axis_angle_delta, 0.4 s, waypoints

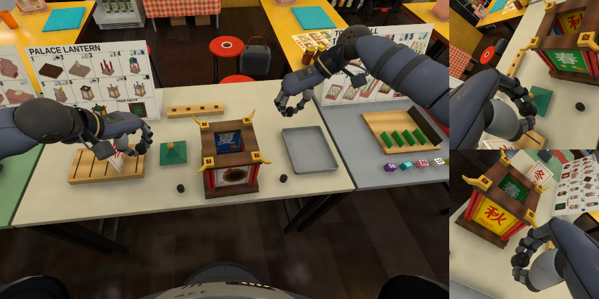R 576 -196 224, 0 0 -100, -9 100 0, 18, tips 15 29 124, 24 62 125, 6 61 125, -10 43 56, -22 41 51. L 432 217 237, 1 0 -100, -83 55 -1, 18, tips 15 -31 123, 23 -65 125, 6 -64 124, -10 -43 56, -22 -42 51. Base. Head 0 56. Camera 118 0 693, 56 0 -83, 0 -100 0

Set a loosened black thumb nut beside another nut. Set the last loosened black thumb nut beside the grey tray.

right position: 0.0 0.0 -9.0; rotation: -0.10 -0.30 0.95 0.3; gripper: 0.3; thumb: 0.1 1.2 -0.3; index: 0.0 -0.7 -0.2; middle: 0.0 -0.4 -0.1; ring: 0.0 0.0 0.0; little: 0.1 -0.1 0.1
left position: 0.0 1.0 -9.0; rotation: -0.07 0.63 -0.78 0.6; gripper: 0.4; thumb: 0.1 -1.1 -0.3; index: -0.1 0.6 -0.2; middle: 0.0 0.4 -0.2; ring: 0.0 0.1 0.0; little: 0.1 0.0 0.1
base: 0.0 0.0 -0.1
